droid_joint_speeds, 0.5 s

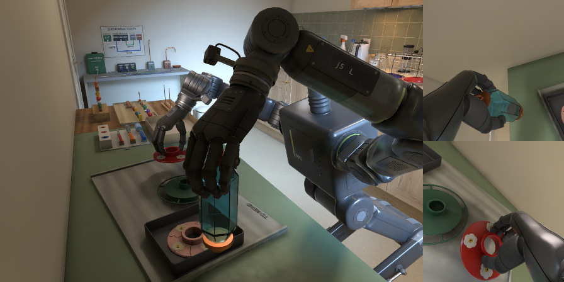R joints 129 44 -89 108 -98 79 -125, 549 -132 949, 0 0 -100, 98 21 0, 47, tips 15 16 125, 21 79 126, 4 79 126, -12 73 122, -28 75 109. L joints 157 48 -110 75 88 -94 47, 579 385 1111, 0 0 -100, -88 -47 0, 52, tips 15 -15 124, 20 -82 125, 5 -81 126, -13 -75 122, -28 -77 109. Torso joints 121. Base. Camera 713 766 1332, -29 -88 -37, -95 32 -2

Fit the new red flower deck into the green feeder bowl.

[-0.04, -0.51, 0.04, -0.19, -0.05, -0.02, 0.17, 0.66, 0.000, -0.003, 0.000, -0.001, 0.002, 0.001, -0.001, 0.002, 0.000, 0.000, 0.000, 0.000, 0.000, 0.000, 0.000, 0.00, 0.00, 0.00, 0.00, 0.00, 0.00, 0.00, 0.62, 0.000, 0.000, 0.000, 0.000, 0.000, 0.000, 0.000, 0.000, 0.000, 0.000, 0.000, 0.000, 0.000, 0.000, 0.000, 0.000, 0.000, 0.000, 0.000]
